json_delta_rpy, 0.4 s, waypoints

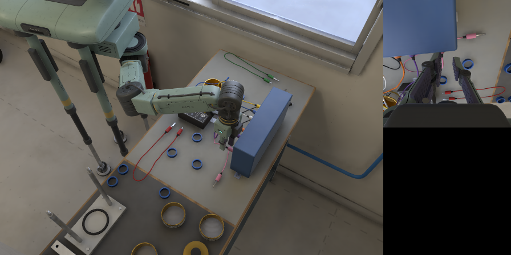R 715 -311 1029, 0 -1 -100, -36 -93 1, 21. Base. Camera 808 -895 1963, -20 54 -82, 95 31 -3

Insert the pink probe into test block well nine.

{"arm": {"position": {"x": -22.7, "y": -28.6, "z": 10.5}, "rotation": {"roll": -1.3, "pitch": -2.3, "yaw": -25.0}}, "base": {"forward": 0.1, "left": 0.0, "turn_left": 0.0}}
